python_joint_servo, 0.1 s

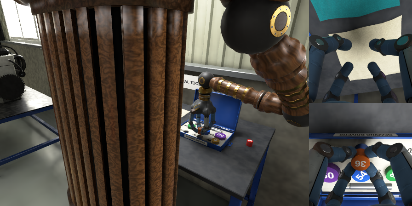R joints 23 53 -95 109 53 -98 36, 495 65 68, -1 -1 -100, 66 75 -1, 29, tips 0 -24 178, 24 0 178, 0 24 178, -24 0 178. L joints 79 62 -91 115 64 -100 -20, 560 421 157, 0 0 -100, -58 82 0, 53, tips 0 36 179, 36 0 179, 0 -36 179, -36 0 179. Torso joints 419. Base. Camera -367 -380 579, 69 64 -36, 68 -73 1
right.servo_j([0.406, 0.922, -1.656, 1.897, 0.933, -1.708, 0.632])
right.gripper.move(0.029)
right.move_thumb(0.000, -0.024, 0.178)
right.move_index(0.024, 0.000, 0.178)
right.move_middle(0.000, 0.024, 0.178)
right.move_ring(-0.024, 0.000, 0.178)
left.servo_j([1.376, 1.081, -1.595, 2.015, 1.110, -1.751, -0.354])
left.gripper.move(0.053)
left.move_thumb(0.000, 0.036, 0.179)
left.move_index(0.036, 0.000, 0.179)
left.move_middle(0.000, -0.036, 0.179)
left.move_ring(-0.036, 0.000, 0.179)
torso.move(0.419)
base.move(0.000, 0.000, 0.000)

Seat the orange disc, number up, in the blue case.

right.servo_j([0.413, 0.912, -1.669, 1.887, 0.912, -1.686, 0.622])
right.gripper.move(0.014)
right.move_thumb(0.000, 0.000, 0.164)
right.move_index(-0.012, -0.001, 0.155)
right.move_middle(0.000, -0.009, 0.156)
right.move_ring(0.009, -0.001, 0.157)
left.servo_j([1.377, 1.081, -1.595, 2.017, 1.110, -1.751, -0.353])
left.gripper.move(0.052)
left.move_index(0.037, 0.000, 0.179)
left.move_middle(0.000, -0.036, 0.178)
left.move_ring(-0.037, -0.001, 0.179)
